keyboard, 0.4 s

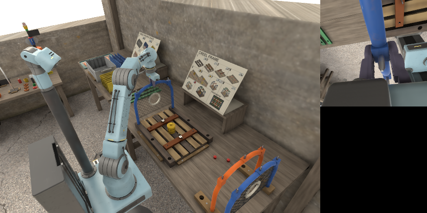R -105 632 1115, 0 100 1, 55 1 -83, 21. Base. Camera 950, -5 60 80, 100 8 0

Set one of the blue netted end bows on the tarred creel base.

> d1 f27 w1 x21
